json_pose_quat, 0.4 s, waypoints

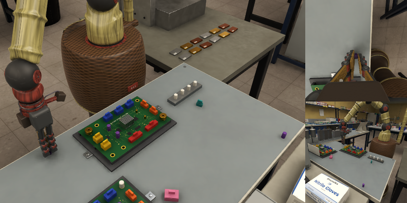R 347 -491 912, 0 0 -100, -100 0 0, 10. Base. Camera 994 -690 1610, -53 55 -65, 71 70 1
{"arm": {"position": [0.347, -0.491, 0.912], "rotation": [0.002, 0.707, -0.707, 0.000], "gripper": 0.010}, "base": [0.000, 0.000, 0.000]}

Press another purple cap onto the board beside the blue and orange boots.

{"arm": {"position": [0.352, -0.467, 0.966], "gripper": 0.000}}
